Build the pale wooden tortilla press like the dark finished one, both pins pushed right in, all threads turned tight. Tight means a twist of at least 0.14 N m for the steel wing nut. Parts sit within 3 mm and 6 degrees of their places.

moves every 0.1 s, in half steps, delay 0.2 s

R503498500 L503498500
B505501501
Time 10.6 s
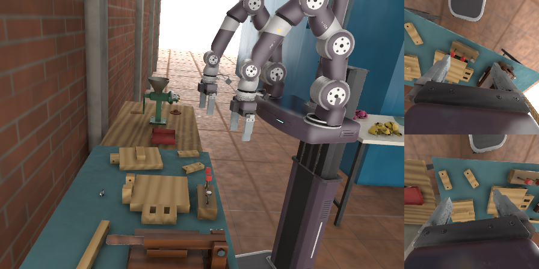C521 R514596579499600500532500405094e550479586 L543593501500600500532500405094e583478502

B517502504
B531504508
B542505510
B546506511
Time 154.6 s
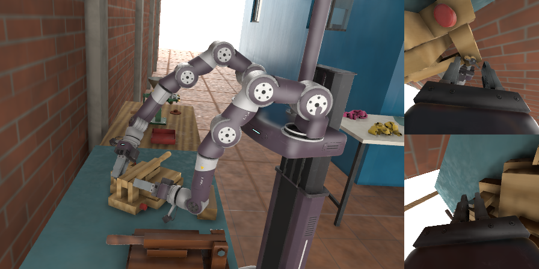C521 R434646496479571433526570566017e491552545 L456644488407500538465463414050e527578466

L499498492604500458500
L499500494604500458500
L499502494604500458500
L500504493604500458500
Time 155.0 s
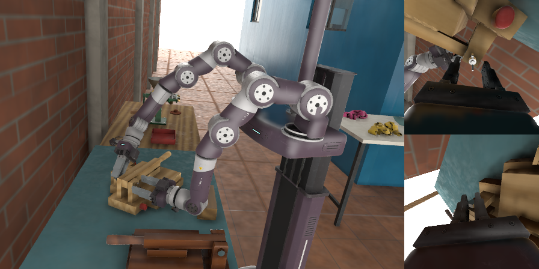C521 R434646495479571433526570566017e491552545 L455644486408500538467548419050e526577465

Re498504499 L502506494604500458500e502508497
L502506497602500457500
L501506498604500458500
L502506501604500458500
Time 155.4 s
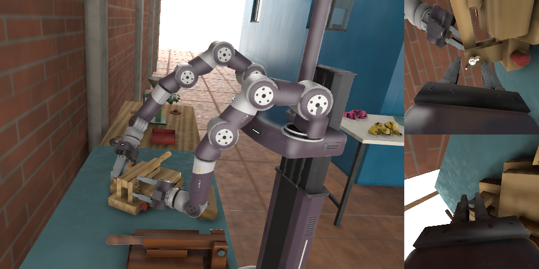C521 R434646495479571433526570566017e491552545 L455646485408500538492598481050e525579464

L503506502604500458500
L505504504604500458500
L504502505604498458500
L504504505594500461500
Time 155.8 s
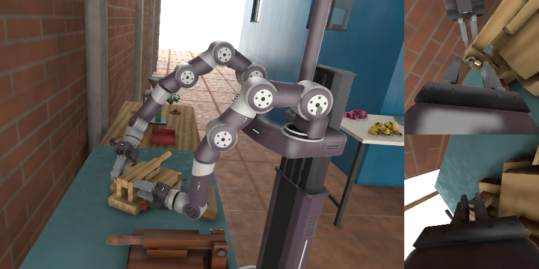C521 R434646495479571433526570566017e491552545 L455647486408500538523579556050e524580464

L503500502558500476500
L503498500520500493500
L503498500503500500500
hold
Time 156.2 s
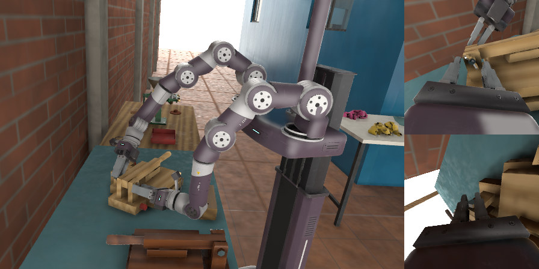C521 R434646496479571433526570566017e491552545 L456648486408500538535540585050e524581465

L503498500500500500462
hold
hold
hold
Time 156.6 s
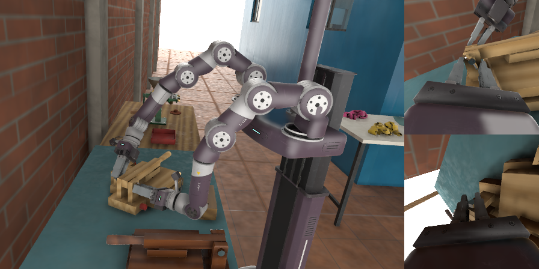C521 R434646496479571433526570566017e491552545 L456648486408500538535540585015e524581465

L501498498493500502500
L500496497460500517496
L501494496423500532500
L501492496407500538500
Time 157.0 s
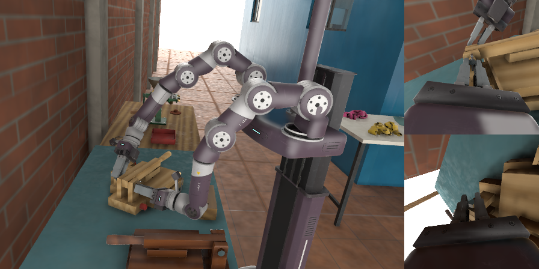C521 R434646496479571433526570566017e491552545 L455648486408500538533553578015e524581464

L501492496403500540500
L500492497404500541500
L501490498406500539500
L503490500404500538500
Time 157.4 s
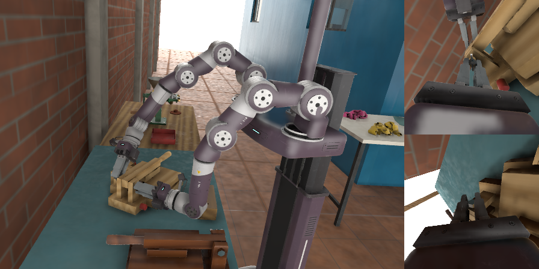C521 R434646495479571433526570566017e491552545 L455647485407500538508597521015e525580464

L502490501404500538500
L503492502403502540500
L502492504403502540500
L504492505406500539500
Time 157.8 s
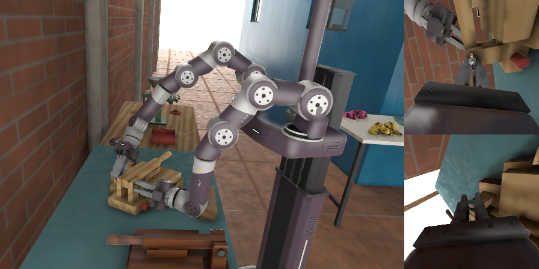C521 R434646496479571433526570566017e491552545 L455645485408500538480584449015e525578464

L504492505406500539500
L504494505404500541500
L505496506403500540500
L505498506404500538500
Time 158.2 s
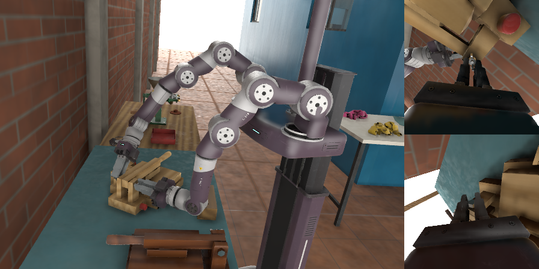C521 R434646495479571433526570566017e491552545 L456644487408500538463520409015e527578465

L504498508407500538500
L504500505426500532500
L503500502445502524500
L503500502453500520500
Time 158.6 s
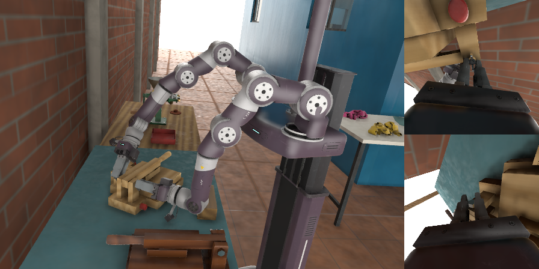C521 R434646495479571433526570566017e491552545 L456644488407500538467451420015e528578466

L503500502456500519500
L502500501468500513500
L503498500478498509500
L503498500482498507500
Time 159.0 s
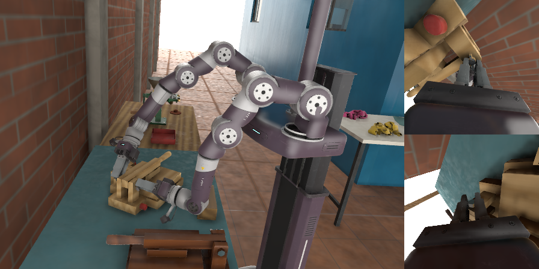C521 R434646495479571432526571566017e491553545 L456645489408500539475425439016e529579467

R503498500503500500500 L503498500484500508500
L503500500484500508500
L503500500482500507500
L502500501472500511500
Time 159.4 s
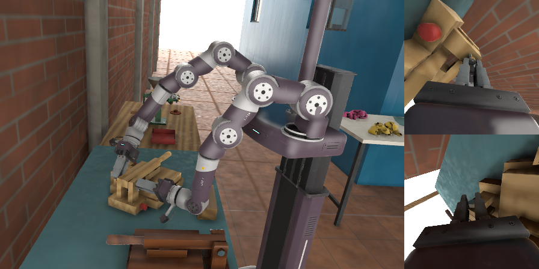C521 R434646495479571433526570566018e491552545 L456645489408500538479417449016e529579467

L502500501461500516500
L502500501468500513500
L503498500478500509500
L501502498484500508500
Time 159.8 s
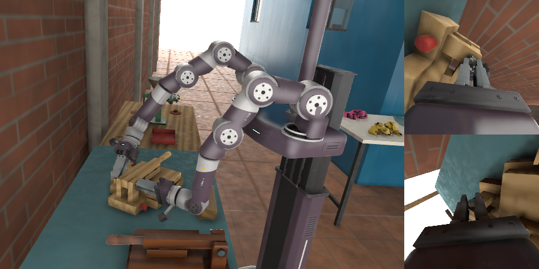C521 R434644496479571433526570566000e491551545 L456645489408500538487405470015e530579467

R502510494500500500500 L500502497487500508500
hold
hold
R501498498500500500500
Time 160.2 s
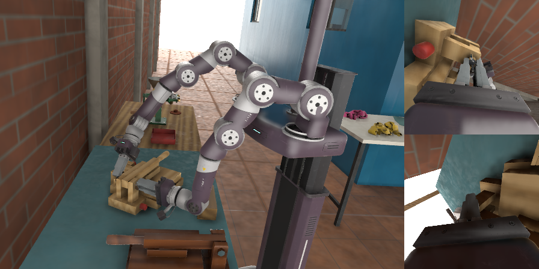C521 R434644496479570432525571566000e491552545 L457645489408500538492403479015e530580467

hold
hold
hold
hold
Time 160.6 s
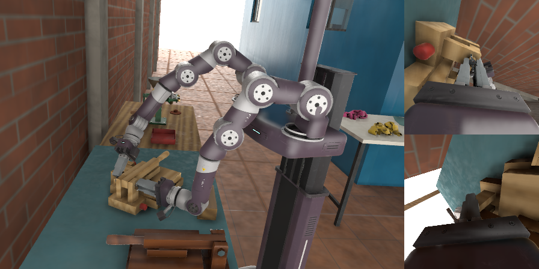C521 R434644496479570432526571565000e491552546 L456646489408500538492403479015e530580467

R502500497502500501534
hold
hold
R501498498
hold
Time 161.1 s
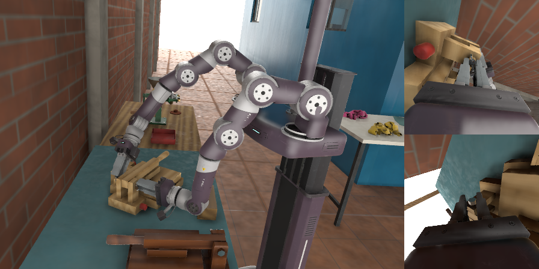C521 R434644496479570432525571566034e491552545 L456646489408500538491403479015e530580467

hold
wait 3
R502498501
hold
hold
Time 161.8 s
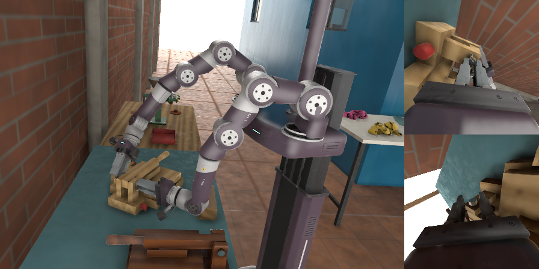C521 R434644496479570432525571566034e491551545 L456646489408500538491403479015e530580467

R501500498
R502502497
R503504492
R503508490
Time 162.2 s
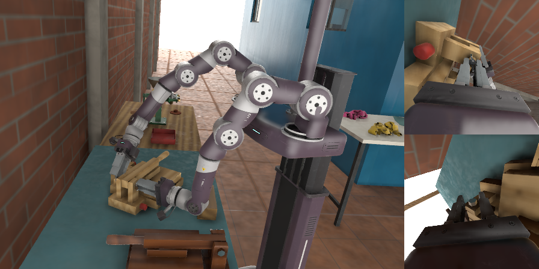C521 R434645496479570432525571566034e491552545 L456646489408500538491403479015e530580467

R501510488
R500508490
R500506493
R501502496
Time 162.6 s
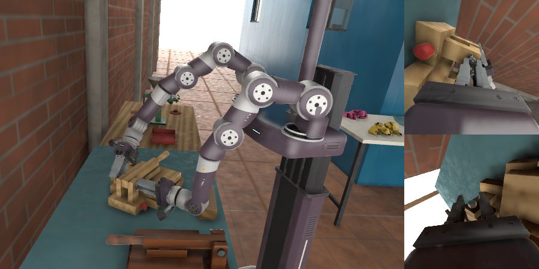C521 R434647494479570432525571566034e491555544 L456646489408500538491403479015e530580467

R504500498
hold
R503498500
hold
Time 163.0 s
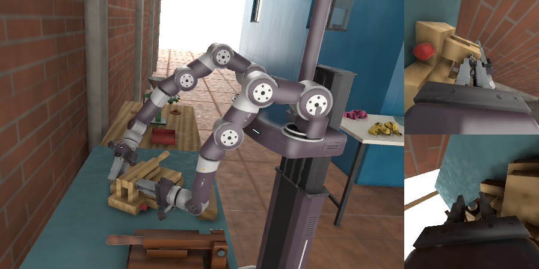C521 R434648493479570432525571566034e491555544 L456646489408500538491403479015e530580467

R503498500500500500466
hold
hold
hold
hold
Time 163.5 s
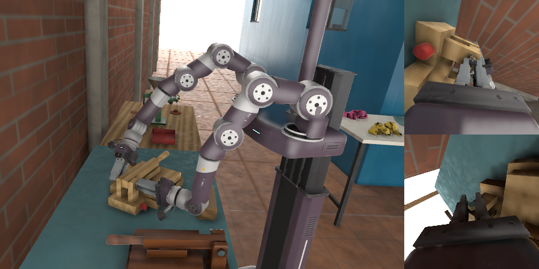C521 R434648493479570432525571566019e491555544 L456646489408500538492403479015e530580467

hold
R503498502
hold
R504498505 L502498501
R504496505
hold
R504498501
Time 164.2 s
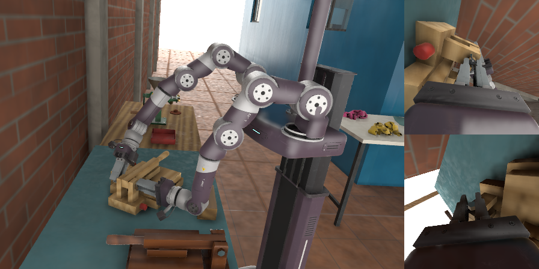C521 R434648493479570432526571566019e491555544 L456646489408500538491403479015e530580467

hold
hold
L503498500481500508500
L504500498464500515500
L503500500457500518500
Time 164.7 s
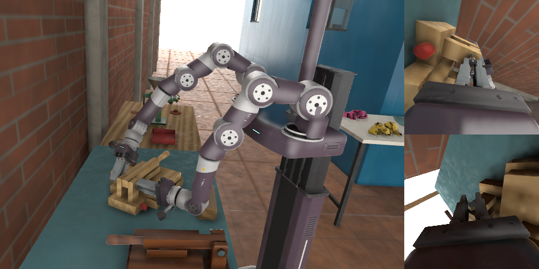C521 R434648494479570432526571566019e491555544 L457646489408500538492402481015e530580467

L503500500457500518500
L503502500458500519500
L503502500458500519500
L503502500456500519500
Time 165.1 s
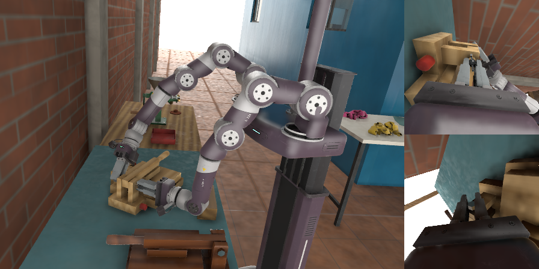C521 R434648494479570432525571566017e491555544 L457646489408501538505401514015e531581467

L503502500457500518500
R503498500500500500500 L503498500507500498500
hold
hold
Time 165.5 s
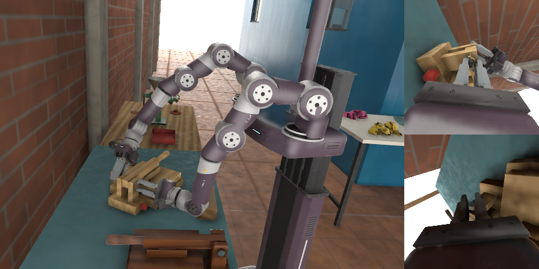C521 R434648494479569431525572565018e491556544 L457647489408500538516409539017e531581467

hold
hold
R503498500502500501532 L503496500499500502535
hold
hold
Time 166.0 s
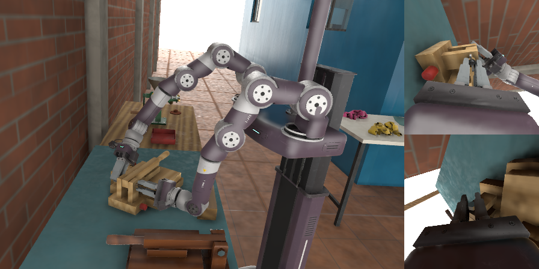C521 R434648494479569431525572565017e491555544 L457647489408500538512405530015e531581467

hold
hold
R503494502 L506498499
R504492505 L510498497
